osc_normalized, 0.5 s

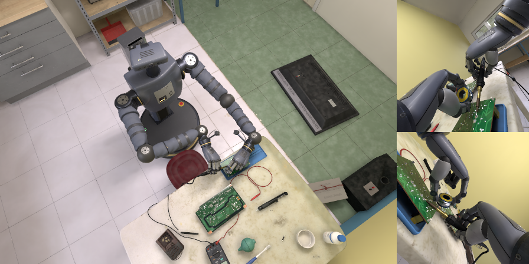R 652 -69 849, 51 -50 -70, 84 12 53, 14, tips 16 32 125, 21 60 126, 4 60 125, -12 59 122, -27 57 109. L 701 5 836, 14 -72 -68, -22 65 -73, 35, tips 14 -22 124, 23 -71 125, 6 -73 125, -10 -43 56, -22 -42 51. Base. Camera 862 -283 2137, -31 21 -93, 63 78 -4

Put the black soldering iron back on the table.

[-0.123, -0.321, 0.128, 0.000, 0.000, 0.000, 1.00, 0.000, 0.000, 0.000, 0.000, 0.000, 0.000, -0.001, 0.005, 0.008, 0.000, 0.000, 0.000, 0.000, 0.000, 0.000, -0.108, 0.100, 0.181, 0.006, -0.017, 0.060, 0.59, 0.000, 0.000, 0.000, 0.000, 0.000, 0.000, 0.000, 0.000, 0.000, 0.000, 0.000, 0.000, 0.000, 0.000, 0.000, 0.000, 0.000, 0.000]
